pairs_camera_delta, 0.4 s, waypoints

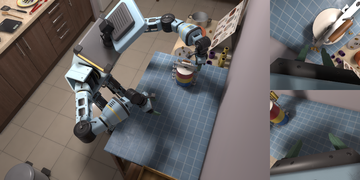R 128 102 1346, 68 33 66, 18 80 -58, 92. L 421 -158 1496, 9 56 82, -5 -82 57, 44. Base. Camera 1376, -9 -57 -82

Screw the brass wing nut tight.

R: position x=+0 y=+0 z=+0 | L: position x=+0 y=-1 z=+0 rotation rx=-4.3 ry=-28.3 rz=-41.1
